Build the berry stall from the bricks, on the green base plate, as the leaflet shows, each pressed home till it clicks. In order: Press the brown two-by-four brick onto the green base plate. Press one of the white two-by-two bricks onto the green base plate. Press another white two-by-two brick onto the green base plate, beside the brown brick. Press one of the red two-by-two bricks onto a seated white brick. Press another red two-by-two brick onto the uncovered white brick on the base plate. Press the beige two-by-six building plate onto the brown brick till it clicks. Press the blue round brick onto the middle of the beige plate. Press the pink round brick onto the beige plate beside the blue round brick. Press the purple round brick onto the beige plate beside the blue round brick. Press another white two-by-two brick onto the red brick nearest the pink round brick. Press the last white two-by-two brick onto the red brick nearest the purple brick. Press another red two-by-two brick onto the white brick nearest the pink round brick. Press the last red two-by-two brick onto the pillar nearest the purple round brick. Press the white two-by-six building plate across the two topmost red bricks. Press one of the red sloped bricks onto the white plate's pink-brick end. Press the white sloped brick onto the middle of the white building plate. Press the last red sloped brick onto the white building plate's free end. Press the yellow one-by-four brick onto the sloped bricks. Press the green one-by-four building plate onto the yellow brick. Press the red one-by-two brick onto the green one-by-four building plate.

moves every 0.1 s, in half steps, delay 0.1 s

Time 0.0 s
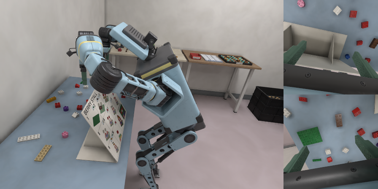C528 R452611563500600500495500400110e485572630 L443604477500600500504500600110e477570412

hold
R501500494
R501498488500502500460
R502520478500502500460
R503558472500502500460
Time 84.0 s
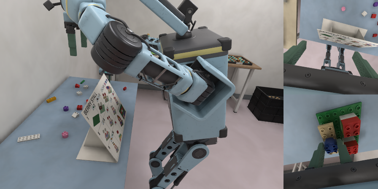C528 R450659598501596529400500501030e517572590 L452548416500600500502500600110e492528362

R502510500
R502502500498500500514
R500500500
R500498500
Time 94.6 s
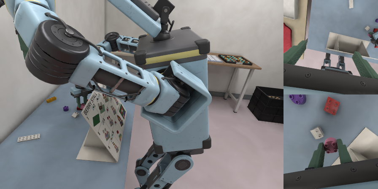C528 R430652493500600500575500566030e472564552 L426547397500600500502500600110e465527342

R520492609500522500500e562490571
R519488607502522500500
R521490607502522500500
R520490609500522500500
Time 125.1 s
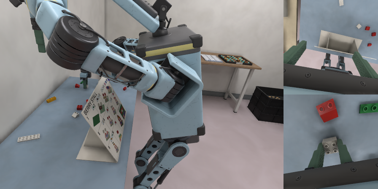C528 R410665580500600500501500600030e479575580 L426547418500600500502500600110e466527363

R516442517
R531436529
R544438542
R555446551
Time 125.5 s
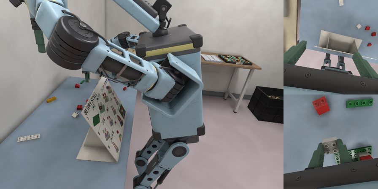C528 R416652586499600500501500600030e487567588 L426547418500600500502500600110e466527363

R559456557
R561474561
R564490563
R559512557
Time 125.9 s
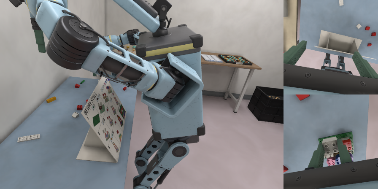C528 R430646599499600500501500600030e502564598 L426547418500600500502500600110e466527363

R548526546
R531536529502500498500
R513536515
R502524504
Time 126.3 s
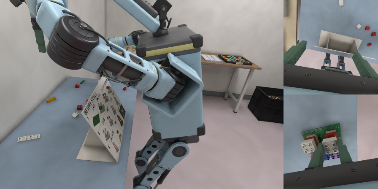C528 R437652606500600500501500600030e507567600 L426547418500600500502500600110e466527363

R500508500
hold
hold
R500506500
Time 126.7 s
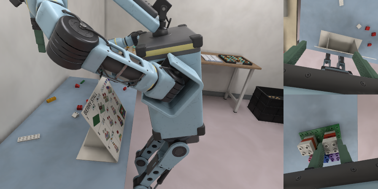C528 R437653606500600500501500600030e507567600 L426547418500600500502500600110e466527363

R500510500498500502500
R502512500
R502512500
R500514500
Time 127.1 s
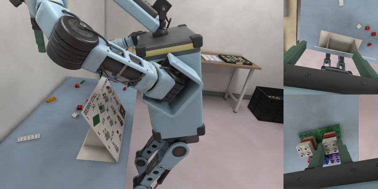C528 R438656606499600500501500600030e507568600 L426547418500600500502500600110e466527363

R500516498
R500518500e490500497
R500522500
R500520500
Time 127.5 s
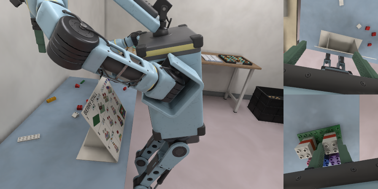C528 R438657606500600500501500600030e505568599 L426548417500600500502500600110e466528363

hold
hold
R500510500
R500502500500500500513
R500500500
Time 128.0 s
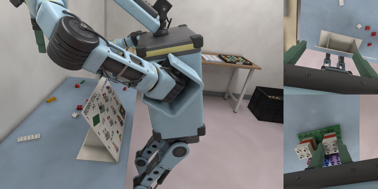C528 R438657606499600500501500600030e506568599 L426548417500600500502500600110e466528363

hold
hold
R502496500
R500478500
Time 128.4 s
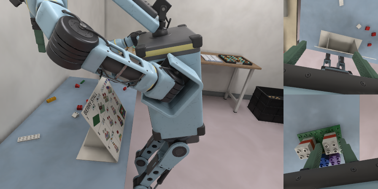C528 R438657606499600500501500600043e506567599 L426547417500600500502500600110e466527363

R500460496
R498454478500496500500
R496458454500492500506
R494474428500490500500
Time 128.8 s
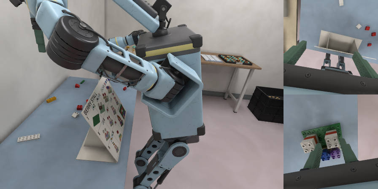C528 R437649602499600500499500600046e509565601 L426547418500600500502500600110e466527363

R492492410500488498500
R490504403500486498500e473492488
R489510401500486500500e465492485
R491512400500486500500
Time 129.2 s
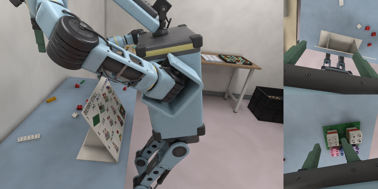C528 R435647583499600500489500599049e504563598 L426547418500600500502500600110e466527363

R494512402500486498500
R492510402498486500500
R492512402498486500500
R492512402500486500500e447498464
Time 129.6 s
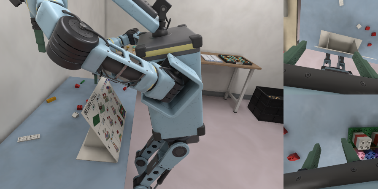C528 R433649561500600500479500598049e494564593 L426547418500600500502500600110e466528363

R492512402500488500500e444498461
R489514401500488500500e444504457
R492520404500486498500e444510453
R490522412498486500500e450510452
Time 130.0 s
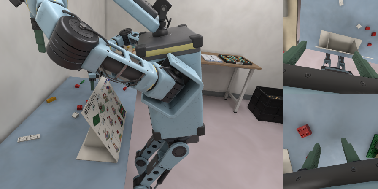C528 R431652540500600501469499595049e481564583 L426548418500600500502500600110e466527363

R495530424498486500500
R496534448500488500500
R497534470500492500500
R499522488
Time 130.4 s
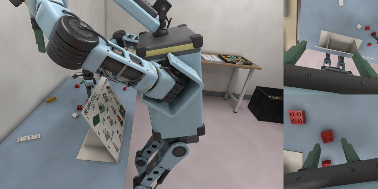C528 R429659526500600500460500592049e474568575 L426547417500600500502500600110e466527363

hold
hold
hold
R498512500
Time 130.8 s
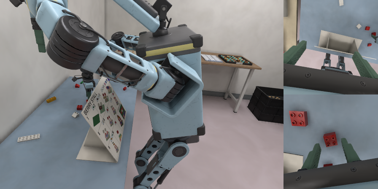C528 R429661525500600500460500591049e474569575 L426547418500600500502500600110e466527363

R498526498
R500532498
R498528500
R498520500
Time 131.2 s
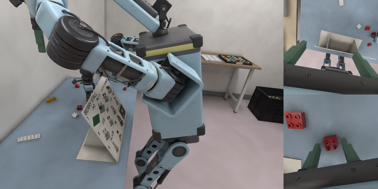C528 R429667525500600500460500591049e473572574 L426547418500600500502500600110e466527363

R500510500
R500504500
hold
hold
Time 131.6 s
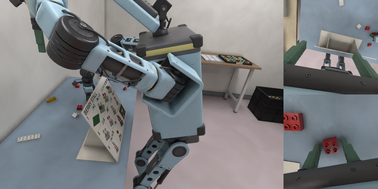C528 R429668525500600500460500591049e473573573 L426547418500600500502500600110e466527363

R500500500500500500460
R500498500500500500460
R500498500500500500460
R500500500500500500469
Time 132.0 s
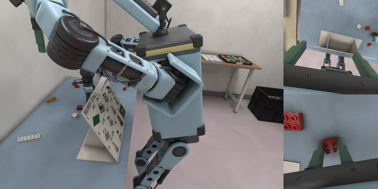C528 R429668525500600500460500591030e473573573 L426547418500600500502500600110e466527363

hold
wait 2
R500488500
R500474504
R502456522500504500500
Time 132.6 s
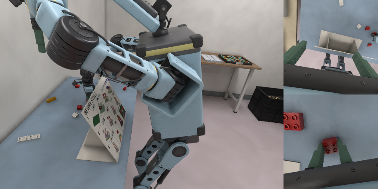C528 R429666525500600500459500591030e473572574 L426547418500600500502500600110e466527363

R506444546500508500500
R510448573500514500500e545466550
R512460593500518500500e555472555
R513468601500518500500e561482555
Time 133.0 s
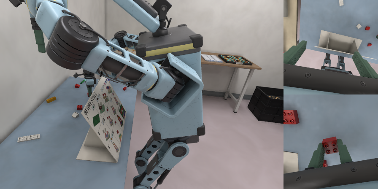C528 R431655537499600500467500594030e483565585 L426547418500600500502500600110e466527363

R513472603500518498500e563488551
R513474605500518500500e560490543
R513474607502518500500
R511474605502518500500
